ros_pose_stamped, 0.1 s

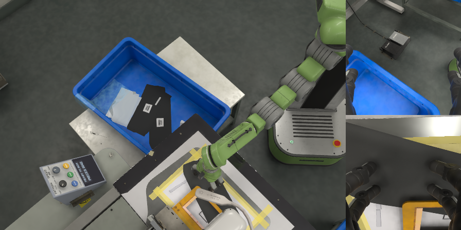R 522 -631 449, 7 -7 -100, 71 71 0, 67, tips 18 -42 147, 18 41 146, -18 42 147, -18 -42 147. L 643 -28 430, -11 -73 -67, -98 19 -6, 126, tips 18 74 147, 18 -74 147, -18 -74 147, -18 74 147. Camera 873 -669 1926, -38 -7 -92, -5 100 -5
right_pose: {position: {x: 0.5222, y: -0.6315, z: 0.4493}, orientation: {x: 0.381, y: 0.923, z: -0.021, w: 0.045}}
right_gripper: {position: 0.0666}
right_thumb: {thumb_x: 0.0183, thumb_y: -0.0418, thumb_z: 0.1469}
right_index: {index_x: 0.0184, index_y: 0.0408, index_z: 0.1459}
right_middle: {middle_x: -0.0184, middle_y: 0.0419, middle_z: 0.1466}
right_ring: {ring_x: -0.0184, ring_y: -0.0418, ring_z: 0.1466}
left_pose: {position: {x: 0.6428, y: -0.0279, z: 0.4299}, orientation: {x: 0.571, y: -0.714, z: 0.277, w: 0.296}}
left_gripper: {position: 0.1261}
left_thumb: {thumb_x: 0.0184, thumb_y: 0.0740, thumb_z: 0.1466}
left_index: {index_x: 0.0184, index_y: -0.0741, index_z: 0.1465}
left_middle: {middle_x: -0.0184, middle_y: -0.0741, middle_z: 0.1465}
left_ring: {ring_x: -0.0184, ring_y: 0.0741, ring_z: 0.1465}

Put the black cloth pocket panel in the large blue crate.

right_pose: {position: {x: 0.5216, y: -0.6313, z: 0.4449}, orientation: {x: 0.380, y: 0.924, z: -0.026, w: 0.043}}
right_gripper: {position: 0.0470}
right_thumb: {thumb_x: 0.0182, thumb_y: -0.0377, thumb_z: 0.1469}
right_index: {index_x: 0.0184, index_y: 0.0358, index_z: 0.1469}
right_middle: {middle_x: -0.0184, middle_y: 0.0377, middle_z: 0.1466}
right_ring: {ring_x: -0.0184, ring_y: -0.0376, ring_z: 0.1466}
left_pose: {position: {x: 0.6432, y: -0.0283, z: 0.4296}, orientation: {x: 0.571, y: -0.714, z: 0.277, w: 0.296}}
